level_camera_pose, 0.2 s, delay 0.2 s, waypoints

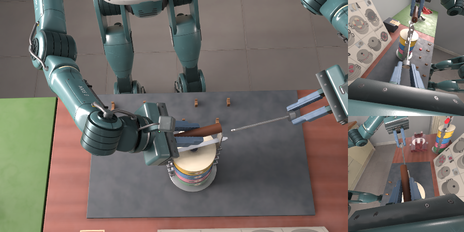R 17 714 249, 77 61 20, 25 0 -97, 19. L 240 750 304, -79 59 -20, -25 0 97, 21. Base. Camera 1004, -3 93 38, 100 3 0
R504678312577561520525500403019 L560687326421559480475500597021 B500500500

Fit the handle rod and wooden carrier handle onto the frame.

R504679312577561519524500403000 L559687326421558481476500597000
